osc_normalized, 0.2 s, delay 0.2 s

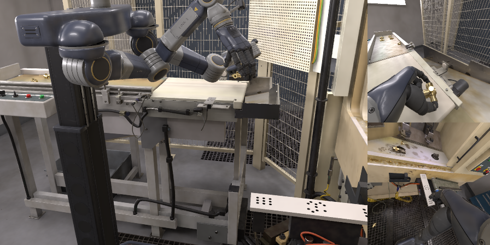R 469 40 1238, -2 18 -98, 77 -63 -13, 96, tips 15 -12 123, 21 106 124, 4 106 125, -13 107 122, -28 104 102. L 396 742 1046, 9 57 -82, 96 -28 -9, 32, tips 15 -13 124, 17 -76 125, 6 -44 63, -10 -41 57, -22 -41 52. Camera 556 -975 1480, -24 89 -39, 97 25 -3

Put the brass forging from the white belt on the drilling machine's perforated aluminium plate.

[0.006, -0.010, -0.003, 0.000, 0.000, 0.000, -1.00, 0.000, 0.000, 0.000, 0.000, 0.000, 0.000, 0.000, 0.000, 0.000, 0.000, 0.000, 0.000, 0.000, 0.000, 0.000, 0.020, -0.030, 0.002, -0.002, 0.002, -0.028, 0.63, 0.000, 0.000, 0.000, 0.000, 0.000, 0.000, 0.000, 0.000, 0.000, 0.000, 0.000, 0.000, 0.000, 0.000, 0.000]
